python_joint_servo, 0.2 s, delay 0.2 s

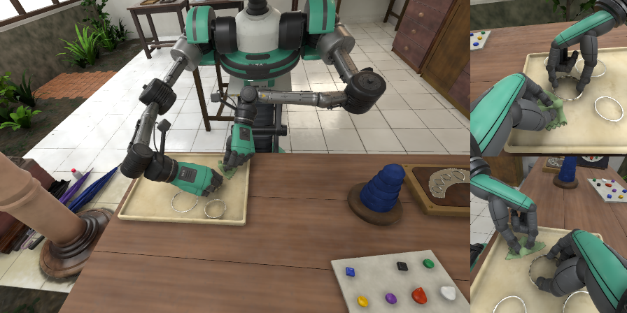R joints 77 26 -50 55 101 -97 -43, 560 -124 26, -49 10 -87, 21 98 -1, 21, tips 14 22 125, 14 74 126, 7 43 74, -10 40 66, -21 39 59. L joints 81 24 -85 115 25 -82 120, 502 -87 23, 17 -47 -87, -94 -33 0, 0, tips 15 -43 124, 16 -59 125, 7 -45 62, -10 -43 56, -22 -42 51. Torso joints 163. Base. Camera 951 38 515, -70 -14 -70, -11 99 -9
right.servo_j([1.340, 0.451, -0.872, 0.959, 1.761, -1.696, -0.757])
right.gripper.move(0.021)
right.move_thumb(0.014, 0.022, 0.125)
right.move_index(0.014, 0.074, 0.126)
right.move_middle(0.007, 0.043, 0.074)
right.move_ring(-0.010, 0.040, 0.066)
right.move_little(-0.021, 0.039, 0.059)
left.servo_j([1.421, 0.411, -1.491, 2.000, 0.435, -1.436, 2.099])
left.gripper.move(0.000)
left.move_thumb(0.015, -0.043, 0.124)
left.move_index(0.016, -0.059, 0.125)
left.move_middle(0.007, -0.045, 0.062)
left.move_ring(-0.010, -0.043, 0.056)
left.move_little(-0.022, -0.042, 0.051)
torso.move(0.163)
base.move(0.000, 0.000, 0.000)

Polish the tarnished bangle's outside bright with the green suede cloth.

right.servo_j([1.248, 0.573, -0.812, 1.187, 1.745, -1.539, -0.508])
right.gripper.move(0.017)
right.move_thumb(0.014, 0.024, 0.125)
right.move_index(0.015, 0.070, 0.126)
right.move_middle(0.007, 0.043, 0.073)
left.servo_j([1.433, 0.508, -1.474, 1.993, 0.506, -1.259, 1.942])
left.move_thumb(0.016, -0.052, 0.120)
left.move_index(0.017, -0.050, 0.122)
left.move_ring(-0.011, -0.043, 0.056)
left.move_little(-0.022, -0.042, 0.050)
